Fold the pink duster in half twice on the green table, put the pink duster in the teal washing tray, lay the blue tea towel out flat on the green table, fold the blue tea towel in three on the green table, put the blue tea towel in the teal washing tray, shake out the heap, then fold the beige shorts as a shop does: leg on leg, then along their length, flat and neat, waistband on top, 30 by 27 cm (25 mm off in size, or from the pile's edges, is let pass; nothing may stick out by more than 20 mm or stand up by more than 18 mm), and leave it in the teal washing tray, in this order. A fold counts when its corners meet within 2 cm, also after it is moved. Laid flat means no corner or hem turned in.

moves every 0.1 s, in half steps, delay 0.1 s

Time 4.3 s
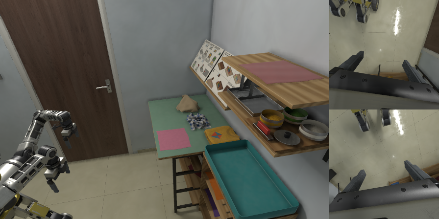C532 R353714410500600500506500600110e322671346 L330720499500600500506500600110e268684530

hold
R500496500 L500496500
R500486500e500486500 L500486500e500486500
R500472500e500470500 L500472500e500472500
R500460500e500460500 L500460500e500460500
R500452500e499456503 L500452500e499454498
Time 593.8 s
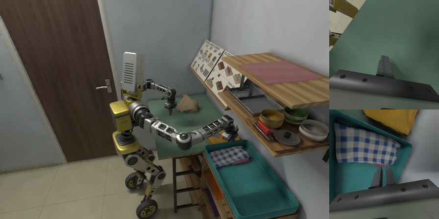C532 R605722485534593517568464564011e521683450 L502742604490599490569514571000e454687658

R521500513485468496500e517492525
R519502509484470494494
R519504509483470492500
R517506510482470493500
R517506510482470493500
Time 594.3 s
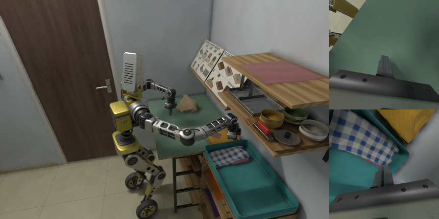C532 R611722488532594515543472586005e526682457 L502742604490599490569514571000e454687658

R517506510482470495495
R517508508484470494500
R516508506483472492500
R514508507484474494500
R511508506487476495500
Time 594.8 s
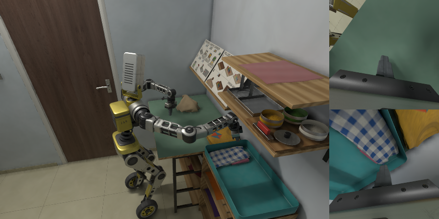C532 R615724491535593509515485598000e529682462 L502742604490599490569514571000e454687658

R507506506489482496500
R503504503492488497500
hold
R502500499500498500500
hold
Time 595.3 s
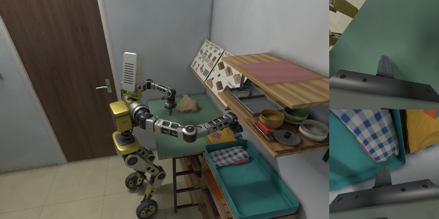C532 R617726492537593506500494600000e530683464 L502742604490599490569514571000e454687658

R501500502
R500500500499498498500
R500500496496492500500
R499502494493486499500
R501502493488480498500
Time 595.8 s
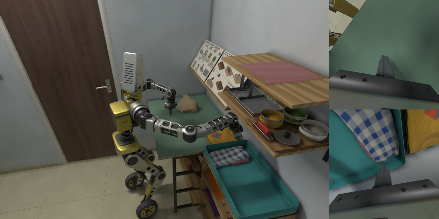C532 R617726491537593506497495600000e530683464 L502742604490599490569514571000e454687658

R502502488486474497500
R502502488484470498500
R501502487484468498500
R502502488484468498500
R503504486481468497500
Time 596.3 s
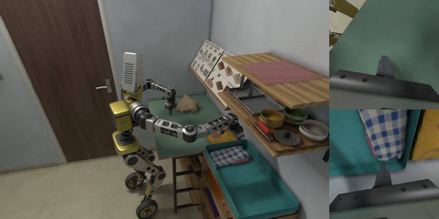C532 R618726489537593503472508596000e529683464 L502742604490599490569514571000e454687658

R503504486481466497500
R501504487481466497500
R502504488482468499500e495490493
R503504488484468498500e498490494
R505502487483468496500e498500494
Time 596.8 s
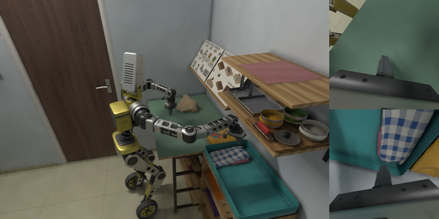C532 R618727485539592499445524580000e529682462 L502742604490599490569514571000e454687658

R502504488481466497500
R502504488482466499500
R503504488482468499500
R503504488482468499500
R503504488480468500500
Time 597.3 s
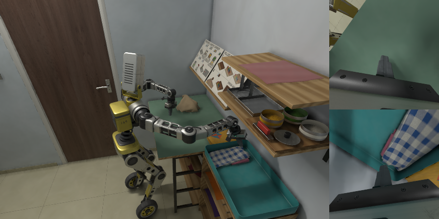C532 R619728482541591497424537553000e528682461 L502742604490599490569514571000e454687658

R503506488480470500500
R505506487480470500500
R505506487480468500500
R506506489480468500500
R506506489480468500500
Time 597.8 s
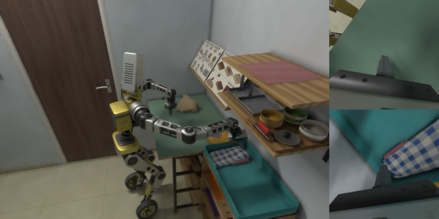C532 R620730478543590493412544521000e528683461 L502742604490599490569514571000e454687658

R507506491480468500500
R508506488480468500500
R509506490480470500500
R507506491478470501500
R507506491478468501500
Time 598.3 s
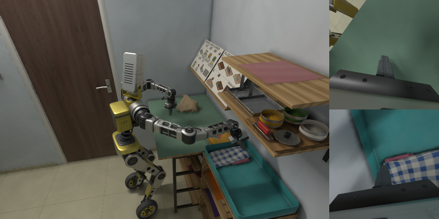C532 R622731475546588489412544485000e528683461 L502742604490599490569514571000e454687658

R509506490480468500500
R509506490480468500500
R507506491480470500500
R508506492478470501500e497494499
R508506492477470501500
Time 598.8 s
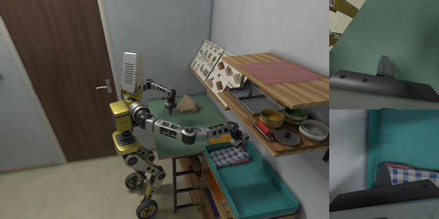C532 R624733473549586486421538452000e528684461 L502742604490599490569514571000e454687658

R508506492477470503500
R508508492477472503500
R509506492477472503500
R510506493477470503500
R510506493477470503500
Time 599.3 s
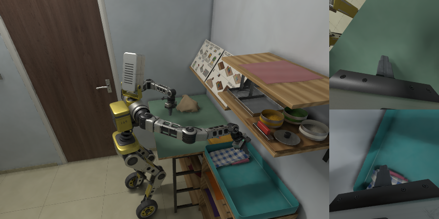C532 R626735470552584482438522425000e528684462 L502742604490599490569514571000e454687658

R510506493477470501500
R510506493477472501500
R510508493477472503500
R511508495477472503500
R509506496479474502500
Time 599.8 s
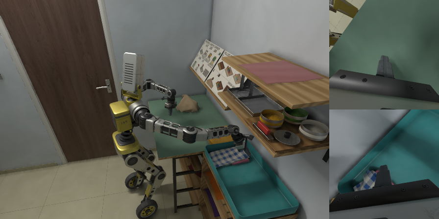C532 R629737469555581479462502408000e529684464 L502742604490599490569514571000e454687658

R509504496481478502500
R507504495486482502500
R504504498490486502500
R502502499
hold
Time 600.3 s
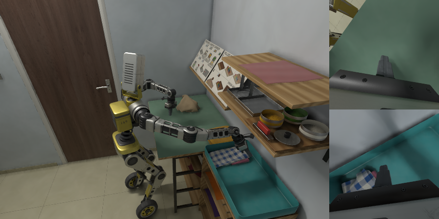C532 R631738468557579477481486403000e530685465 L502742604490599490569514571000e454687658

hold
R499500498
R495500498 B502500500
R489500496 B505500500
R488500492 B508500500
R486500493 B509500500
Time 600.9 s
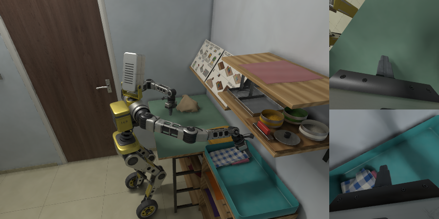C532 R631738468557579477481486403000e530685464 L503742604490599490569514571000e455687658

R483500492 B509500500
R486500493 B508500500
R488500492 B507500500
R492500497 B505500500
hold
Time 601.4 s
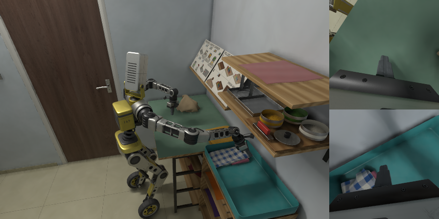C532 R631738468557579477481486403000e531685461 L507742606490599490569514571000e459687660

hold
hold
hold
hold
R500500500
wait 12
R499500503504506500500
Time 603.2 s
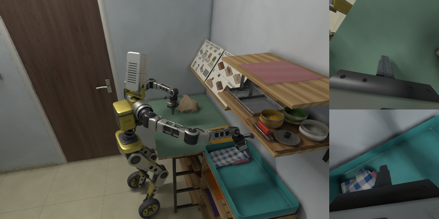C532 R631738468557579477481486403000e531685460 L507742606490599490569514571000e460687661

R497498503510514498510
R498498505514520498507
R496498506518522497500
R498498510521526498500
R497496508523528497507
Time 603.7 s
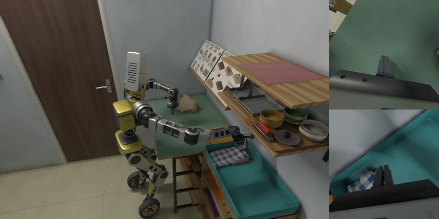C532 R631738469556580478468496405004e532685461 L507742606490599490569514571000e460687661

R496498511523530497500
R495498509523530497504
R498498510523528497500
R498500510523528497503
R497500512523530497500
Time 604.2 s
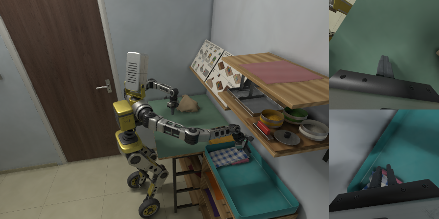C532 R630737471553583481444517419015e532685462 L507742606490599490569514571000e460687661

R497500512523530497504
R498498512523528497500
R498500512523528497503
R497500512523530497500
R497500512523530497504
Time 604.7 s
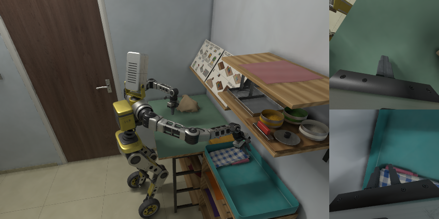C532 R629737474550585485425534444025e533686463 L507742606490599490569514571000e460687661

R498500512521530498500
R498502512520530500504
R498502512520530500500
R499502513520530500504
R500502515520530500500
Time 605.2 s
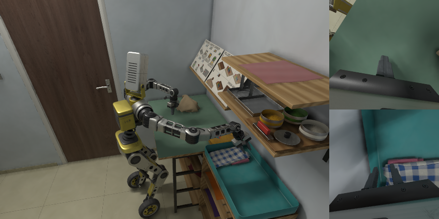C532 R629737478548587488414544475033e533686464 L507742606490599490569514571000e460687661

R500502515520532500504e505494511
R499504513520532500500
R502502514520530500504
R503504516520530500500
R503504516520532500505
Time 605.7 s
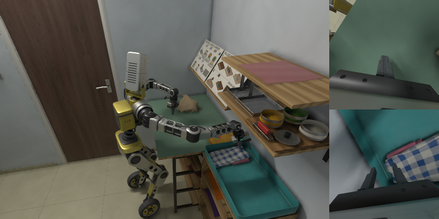C532 R629738482544589491411545510045e535686467 L507742606490599490569514571000e460687661

R500504515520532500500
R500504515520530500504
R502504514520530500500
R504504514520530500503
R502504514520532500500
